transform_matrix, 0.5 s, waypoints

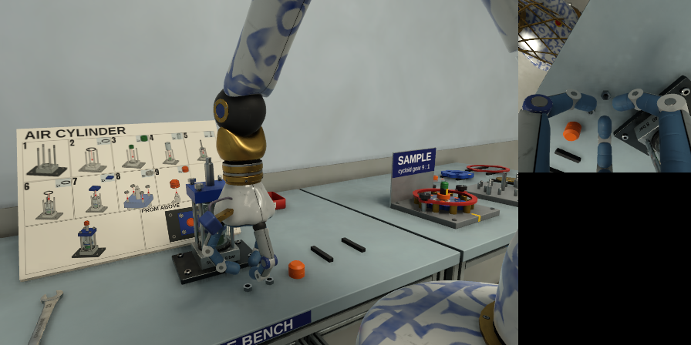R 401 144 882, 0 0 -100, 100 7 0, 23, tips 0 -20 132, 17 9 132, -17 10 132. Base. Camera 25 334 1126, 85 -49 -20, -51 -86 -4
matrix: -0.068 0.998 0.001 0.401 0.998 0.068 -0.001 0.144 -0.001 0.001 -1.000 0.882; gripper: 0.023; thumb: 0.000 -0.020 0.132; index: 0.017 0.009 0.132; middle: -0.017 0.010 0.132
base: 0.000 0.000 0.000

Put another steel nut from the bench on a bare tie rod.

matrix: -0.090 0.996 0.001 0.402 0.996 0.090 -0.001 0.145 -0.001 0.001 -1.000 0.847; thumb: 0.000 -0.019 0.132; index: 0.017 0.010 0.132; middle: -0.016 0.010 0.132
